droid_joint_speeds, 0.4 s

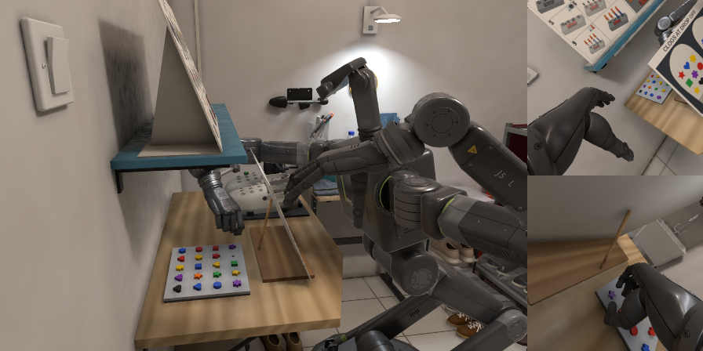R joints 103 35 -84 94 124 -74 -62, 472 -52 45, -3 6 -100, -45 89 7, 17, tips 17 24 107, 17 69 108, 6 44 74, -10 40 66, -21 39 60. L joints 97 104 -34 120 122 -76 -2, 354 364 279, 24 -14 -96, -83 48 -28, 96, tips 15 12 123, 21 -106 124, 4 -106 125, -13 -107 122, -28 -104 102. Torso joints 131. Base. Camera 569 913 514, -19 -94 -29, -98 20 -1

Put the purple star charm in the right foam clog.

[0.01, -0.20, -0.10, -0.11, -0.05, -0.06, -0.12, 0.82, 0.000, 0.000, 0.000, 0.000, 0.000, 0.000, 0.000, 0.000, 0.000, 0.000, 0.000, 0.000, 0.000, 0.000, 0.000, 0.00, 0.00, 0.00, 0.00, 0.00, 0.00, 0.00, 0.00, 0.000, 0.000, 0.000, 0.000, 0.000, 0.000, 0.000, 0.000, 0.000, 0.000, 0.000, 0.000, 0.000, 0.000, 0.000, 0.001, 0.000, 0.000, 0.000]
